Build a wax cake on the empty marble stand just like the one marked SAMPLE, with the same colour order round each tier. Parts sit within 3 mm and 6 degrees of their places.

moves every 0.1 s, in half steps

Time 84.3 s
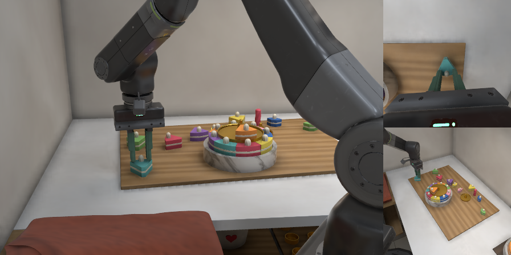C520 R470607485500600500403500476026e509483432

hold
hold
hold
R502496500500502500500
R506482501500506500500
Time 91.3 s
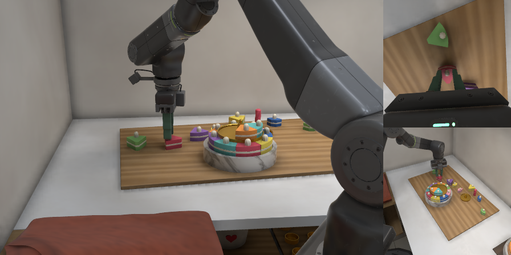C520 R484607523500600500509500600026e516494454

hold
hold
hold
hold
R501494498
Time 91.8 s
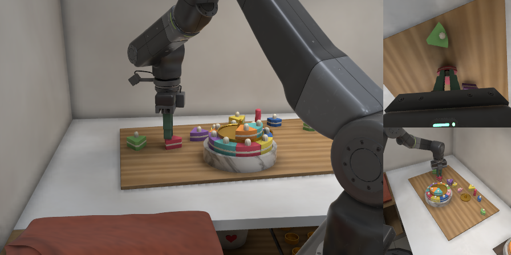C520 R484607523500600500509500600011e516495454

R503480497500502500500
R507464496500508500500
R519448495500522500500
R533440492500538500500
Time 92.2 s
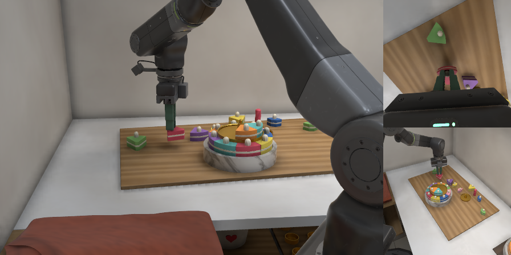C520 R487599522500600500520500598011e518491452

R549444491500558500500
R563454488500576500500
R569464486500584500500
R571468486500586500500
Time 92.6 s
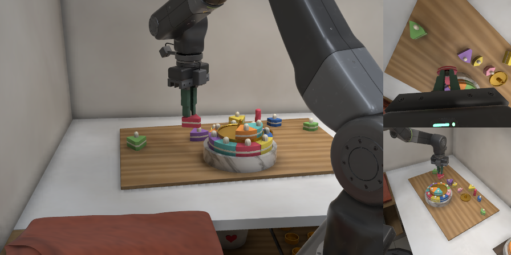C520 R500590520500600500569500573011e527482447

R571472486498586500500
R571472486498586500500
R571470486500586498500
R569470486500586498500
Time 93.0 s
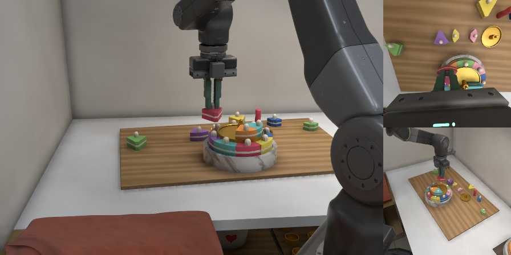C520 R515584517500600500598500517011e536475443

R569470486500586500500
R571472486500586500500
R571474486500586500500
R567476487500582500500
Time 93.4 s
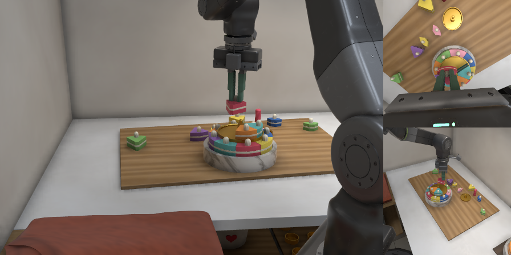C520 R529579514499600500590501456011e544469439

R558482486500572498500
R549490489500560498500
R533500492500542500500
R521506493500526500500
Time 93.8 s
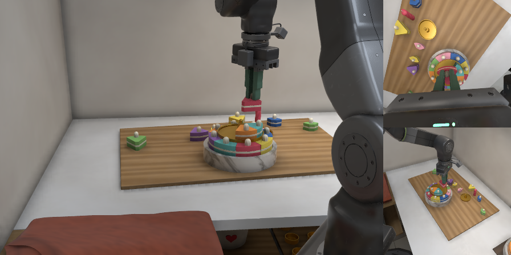C520 R538578513500600500568500426011e549467437

R509506496
hold
hold
hold
R501516496
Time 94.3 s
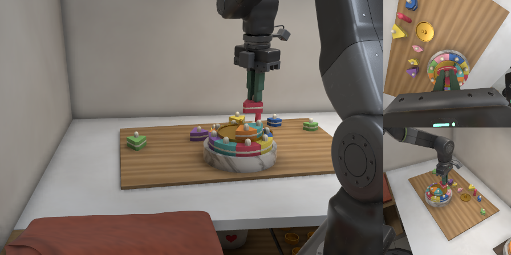C520 R539579513500600500564500423011e549467437

R501534496
R499542496
R499540496
R499530494
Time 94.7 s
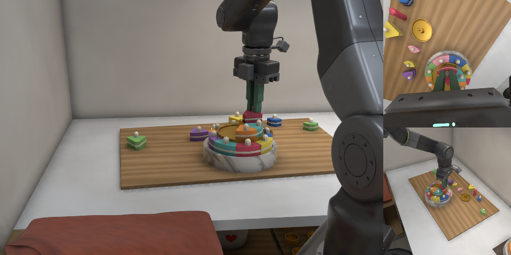C520 R539587512500600500564500423011e548470441

R497520495
R499514494
R499512496
hold
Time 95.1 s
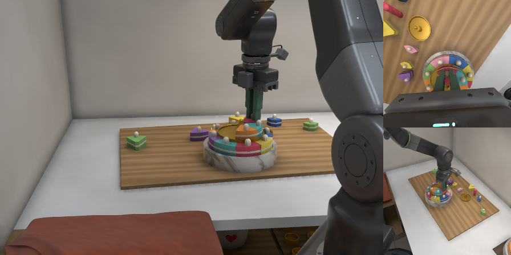C520 R539591512500600500564500423011e547471443

hold
hold
R501498498500500500515
hold
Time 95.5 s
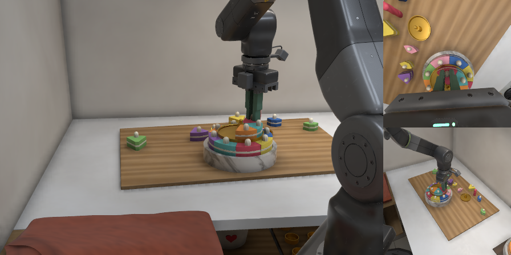C520 R539591512500600500564500423011e547471443

hold
hold
hold
hold
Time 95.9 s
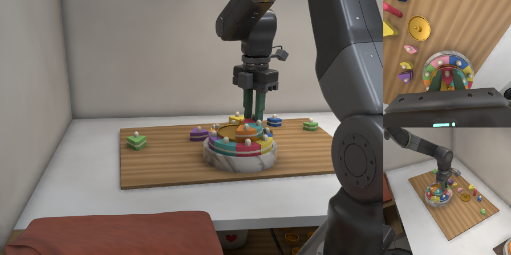C520 R539591512500600500564500423026e547471443

R500492498
R497476497
R489458498500496500500
R476450502500490500500
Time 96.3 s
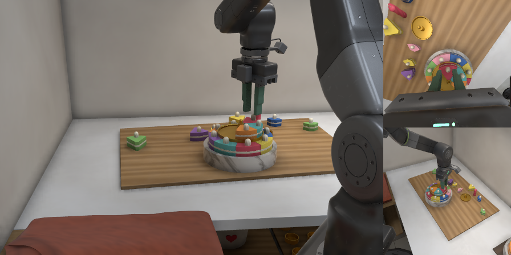C520 R537585512500600500565500424026e547470441

R454456505500482500500
R428480506500472500500
R406504511500462500500
R391520515500456500500
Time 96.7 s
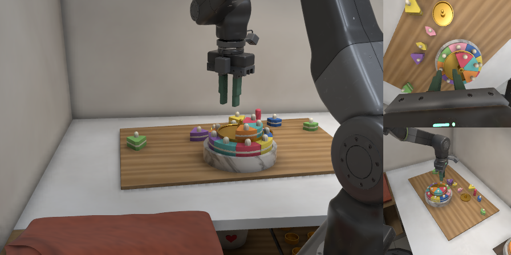C520 R521583515501600500581499441026e541471440

R384526514500454502500
R382526515500454502500
R382526515500454502500
R380528515502454501500
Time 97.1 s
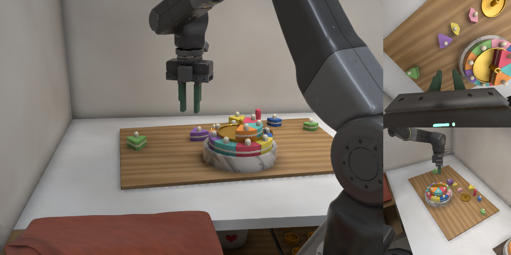C520 R495589519500600499596500472026e528480446

R382528515502454501500
R384528514500454500500
R390528513500456500500
R404530512500462502500
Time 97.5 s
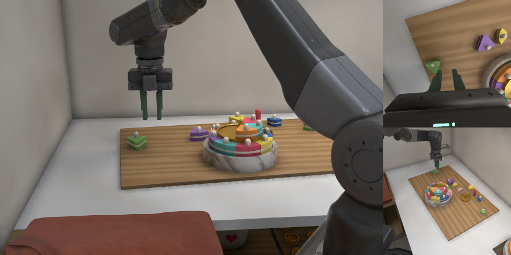C520 R471595523501600500600499505026e513493450

R428528508500472502500
R454526505500482502500
R476520503500490502500
R492510500
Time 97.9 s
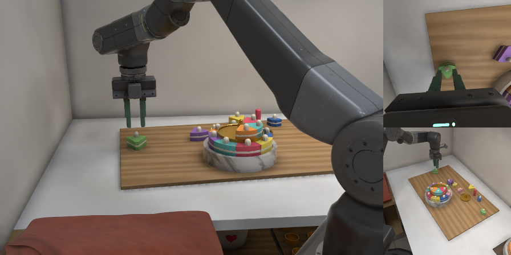C520 R462600524500600499599500517026e506502452

R500502498
hold
hold
R502512500
R502526500
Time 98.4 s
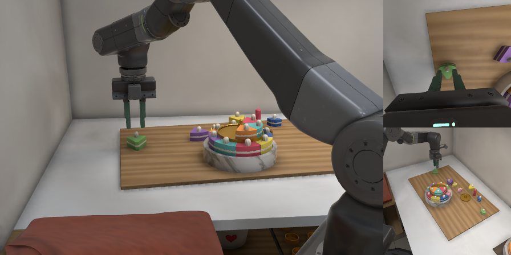C520 R462601524500600500599500517026e506503453

R501532498
R501524498502502500474
R501514498
R501504498500500500500
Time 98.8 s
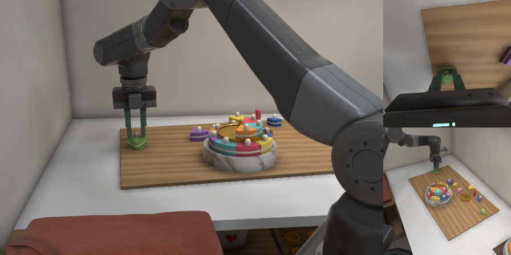C520 R462607524500600500599500516024e505505454

hold
hold
hold
R501494498
R508480498
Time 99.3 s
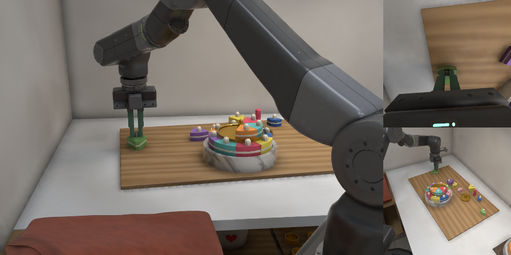C520 R463607524500600500599500516011e505505454

R522462497
R556450493
R588446488
R612444486
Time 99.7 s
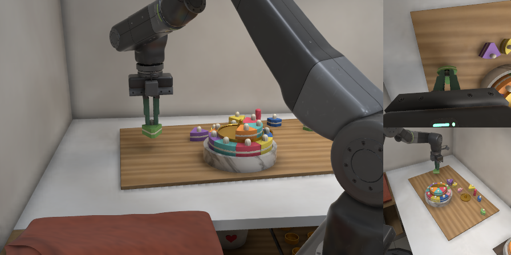C520 R473598523500600500599500516011e513495451

R620446487
R624446486
R622448484
R624448484
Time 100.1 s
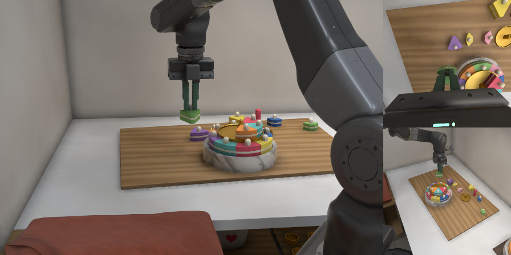C520 R502586519499600500599501516011e528480446

R622450486
R612456486
R596466488
R570484492
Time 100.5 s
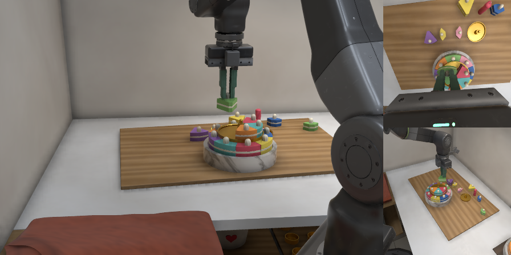C520 R524578517499600500599501516011e542471440

R544500494
R519506495
hold
hold
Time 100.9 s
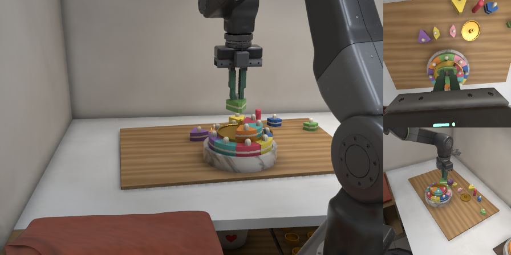C520 R528578516500600500599500516011e544470440

R501516498
R501534498
R501542498
R499540496
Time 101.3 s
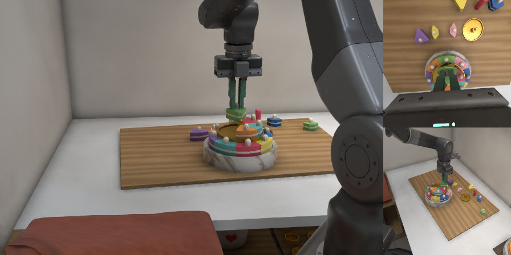C520 R528586516500600500599500516011e543472443

R501530494
R503520493
R503512495
R501510496
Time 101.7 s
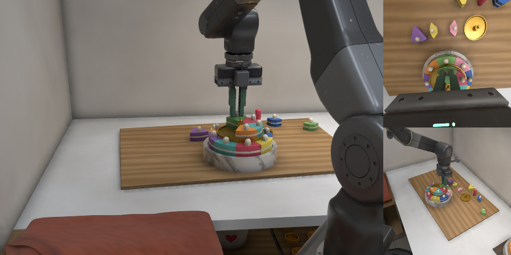C520 R529590516500600500599500516011e542474445

R499506496
hold
hold
R500500498500498500515
hold
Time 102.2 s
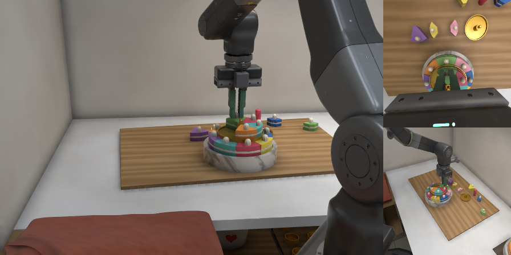C520 R528591516500600499599500517011e542474445

hold
hold
hold
hold
R501488498
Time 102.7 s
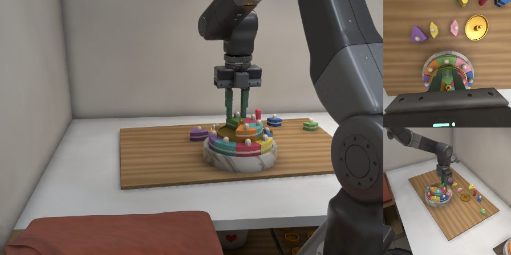C520 R528591516500600500599500517026e542474445

R501470498
R496456501
R485450507
R470466519500498500500
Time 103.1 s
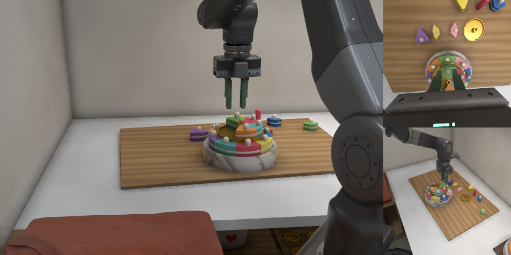C520 R528585516500600500599500517026e543472442

R456494533500496500500
R442526544500494500500
R430550553500494500500
R430560553502494501500
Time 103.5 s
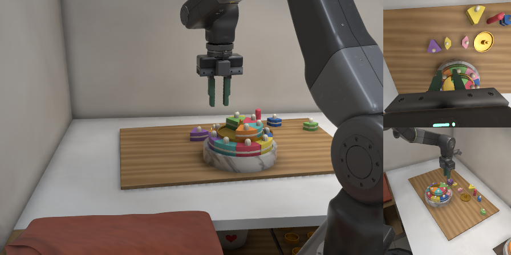C520 R516587526500600499598500521026e535480450

R439560545502494501500
R454552531
R472542519
R488526509
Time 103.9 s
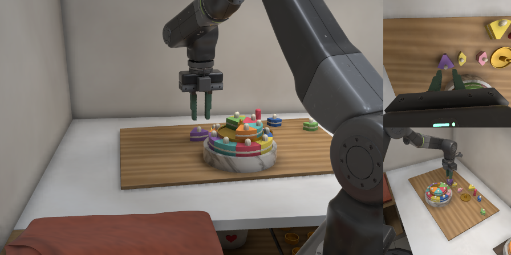C520 R506598534500600500597500523026e528491459

hold
R500498498
hold
hold
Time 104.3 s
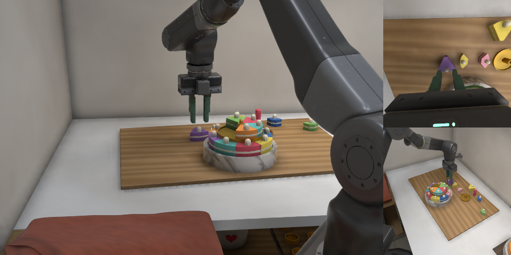C520 R505600535500600500597500523026e528492459

hold
R500512498
R500526498500498500500
R500532498
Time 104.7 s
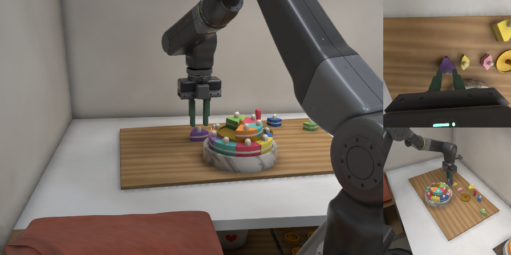C520 R505604535500600500597500524026e527494460

R500526498500500500474
R501514496
R501504496
hold
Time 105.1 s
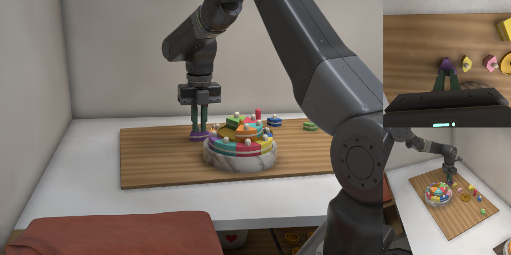C520 R505607535500600500597500524011e526496461

hold
hold
R501496498
R501480498500504500500
R503462493500510500500
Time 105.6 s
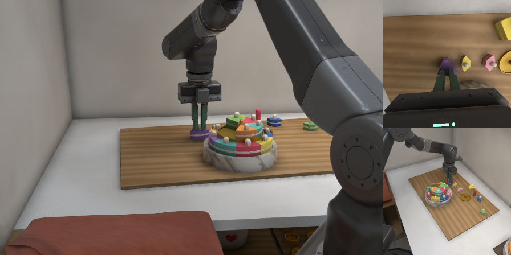C520 R505606535500600500597500523011e527495461

R507446486500526500500
R512440479500544500500
R516442472500564500500
R519448465500580500500
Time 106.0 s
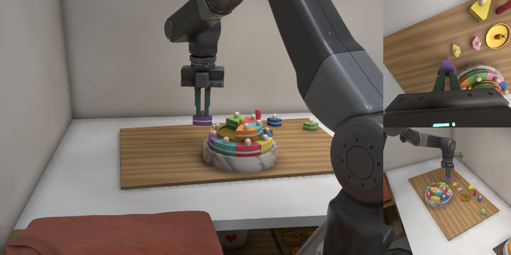C520 R507593530500600500599500484011e530487455

R520456463500586500500
R522464462500588500500
R522468462500588500500
R522468460498588500500
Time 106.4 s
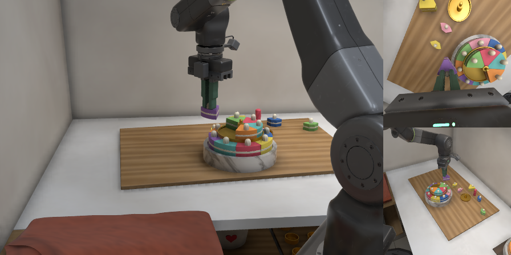C520 R512586522500600501569501428011e534479448

R522468460498588500500
R522468462500588500500
R522470462500588498500
R520472463500586498500
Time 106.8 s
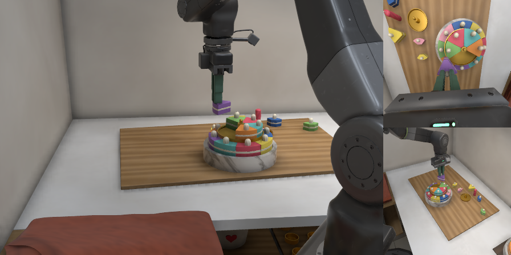C520 R516580514500600500511500401011e538472440

R519480465500578500500
R516486472500566500500
R512496479500548500500
R507504486500530500500
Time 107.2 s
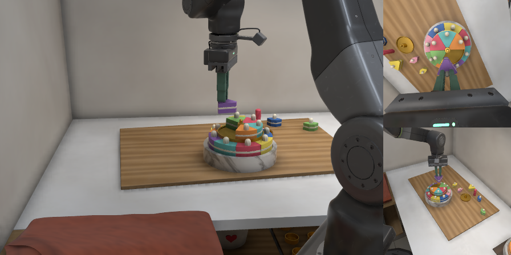C520 R519578509500600500469500405011e541468435

R504506491500514500500
hold
hold
hold
R500514498
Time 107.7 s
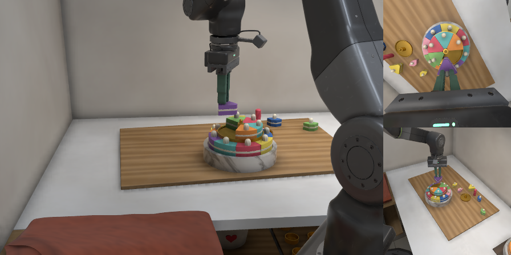C520 R519579509500600500465500406011e541468435

R500532498
R501542498
R501540498
R503530497
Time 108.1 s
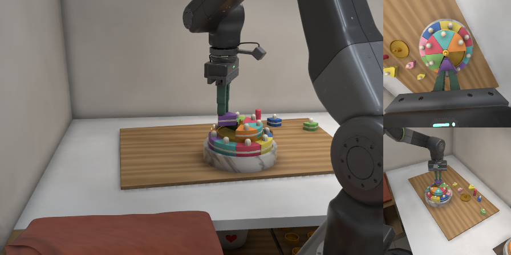C520 R519587509500600500465500406011e539471439

R505520495
R505512497
R501510498
R500506498500502500500
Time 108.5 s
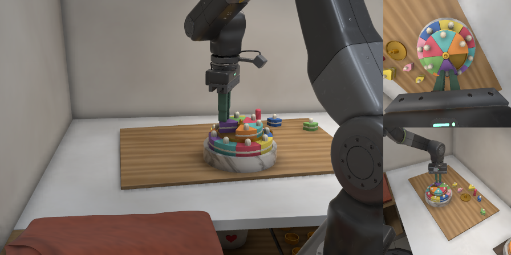C520 R520591509500600500465500406011e538472440

hold
hold
R501498496500500500515
hold
hold
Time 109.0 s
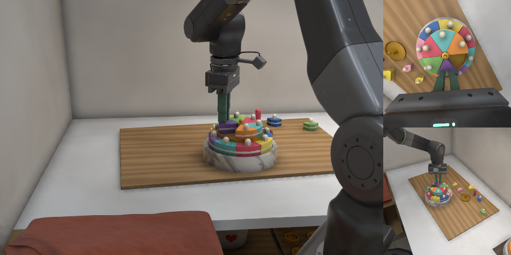C520 R520591509500600500464500407013e538472441

hold
hold
hold
R501496498
R502482500
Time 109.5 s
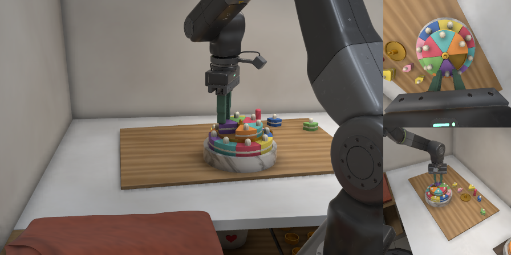C520 R520591509500600500464500407026e538472440

R500464502500496500500
R502450508500488500500
R505448519500476500500
R511462539500458500500
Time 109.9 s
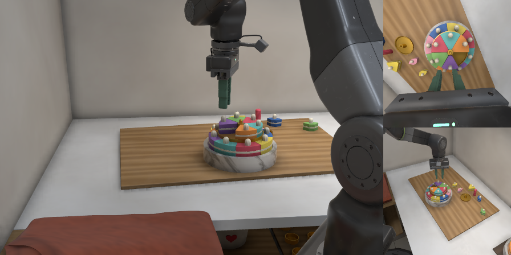C520 R520581512500600500477500403026e540470438

R515482556500440500500
R518504570500426500500
R518520576500418502500
R520526577500414502500
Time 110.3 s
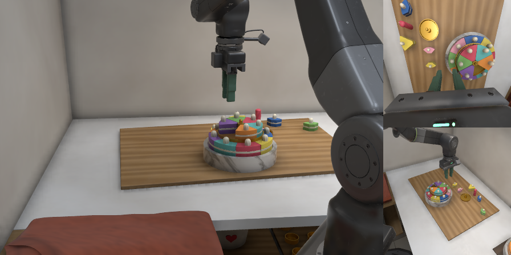C520 R524583527500600499532499405026e541476447

R520526579502412500500
R520526579502412500500
R520528577502414500500
R518528578502414500500
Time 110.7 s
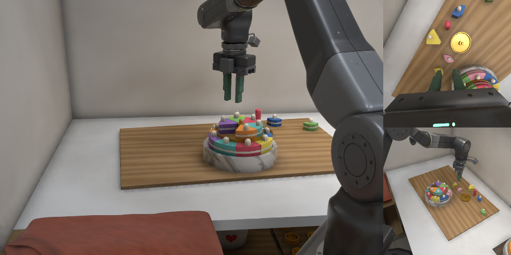C520 R529589545500600500582500443026e541488461

R518526578502414500500
R518526578500414500500
R519528574500418500500
R516530562500430502500
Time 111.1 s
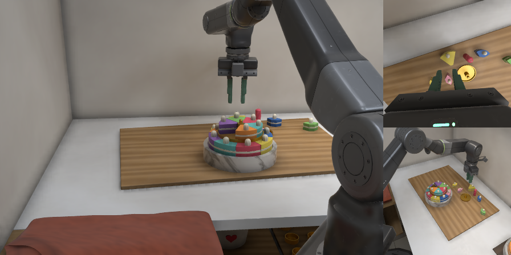C520 R533595561500600499600500500026e541503473

R513528548502446501500
R509524531502464500500
R504520516502478500500
R501512506502490500500
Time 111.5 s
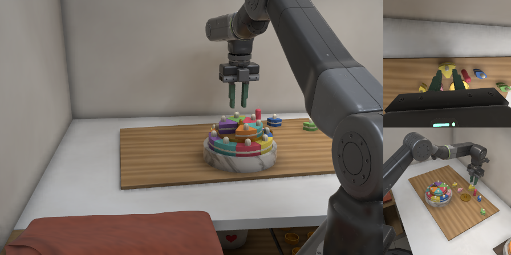C520 R535600568500600500597500525026e542513479

hold
R500498498500500500500
hold
hold
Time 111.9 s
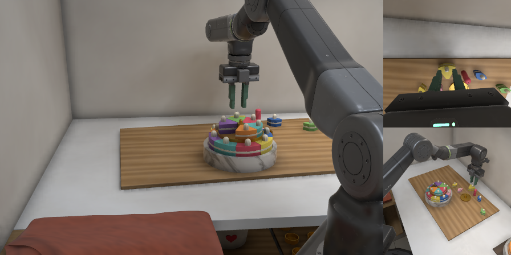C520 R534601568500600500597500525026e542514479

R501512496
R501524496
R499530496
R499524496500500500474
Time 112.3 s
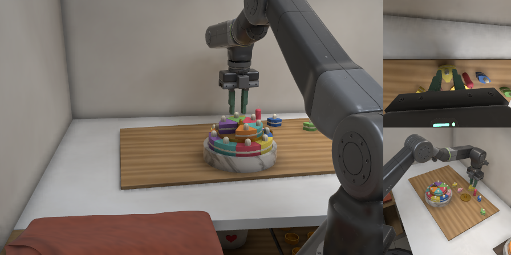C520 R534605568500600500597500525026e542515480

R500514498
hold
hold
hold
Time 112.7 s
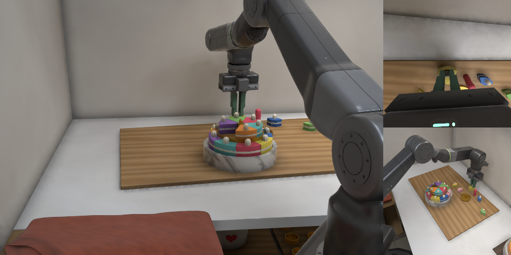C520 R534607568500600500597500525011e541517481

hold
R501494496
R501478494
R498458492500496500500
R495438479500482500500
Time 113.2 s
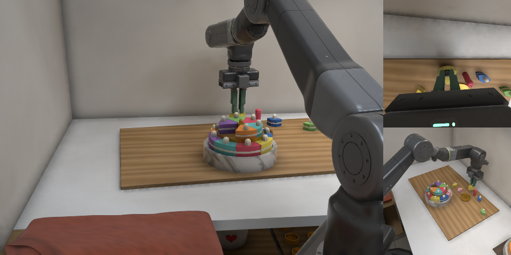C520 R534603567500600500597500526011e542514480

R492428459500466500500
R490432428500446500500
R487444407500428500500
R483454393500416500500
